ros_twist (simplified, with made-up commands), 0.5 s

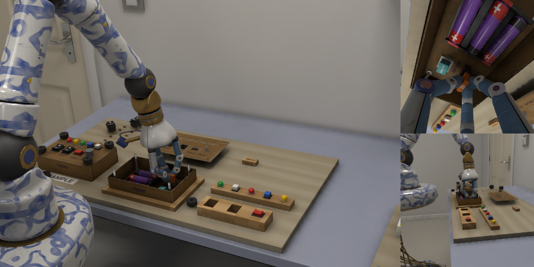R 423 -126 58, 5 -19 -98, 100 1 5, 1, tips 0 -16 144, 5 2 146, -4 2 146. Base. Camera -592 -832 766, 77 46 -44, 48 -87 -7

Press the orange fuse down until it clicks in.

twist: {linear: {x: 0.000, y: 0.000, z: -0.023}, angular: {x: 0.00, y: 0.00, z: 0.00}}
gripper: {position: 0.046}
thumb: {thumb_x: 0.000, thumb_y: 0.000, thumb_z: 0.000}
index: {index_x: 0.000, index_y: 0.000, index_z: 0.000}
middle: {middle_x: 0.000, middle_y: 0.000, middle_z: 0.000}
cmd_vel: {linear: {x: 0.000, y: 0.000}, angular: {z: 0.000}}
